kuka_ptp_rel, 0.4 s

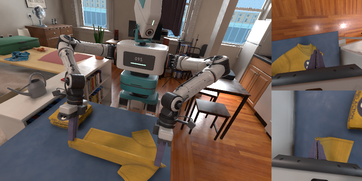R joints 109 28 -120 82 95 -60 -37, 615 -170 926, 33 0 -94, -94 -1 -33, 3. L joints 112 34 -124 85 96 -58 -41, 610 221 925, 33 0 -95, 95 1 33, 3. Torso joints 345. Base. Camera 951 171 1442, -84 -18 -51, -26 96 9

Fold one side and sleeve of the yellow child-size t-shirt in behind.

R: PTP_REL {A1 3.02, A2 1.04, A3 -1.58, A4 3.74, A5 -1.58, A6 1.63, A7 3.00}
R: GRIP(3.0)
L: PTP_REL {A1 2.28, A2 1.39, A3 -0.32, A4 3.33, A5 -2.33, A6 0.70, A7 2.64}
L: GRIP(0.5)
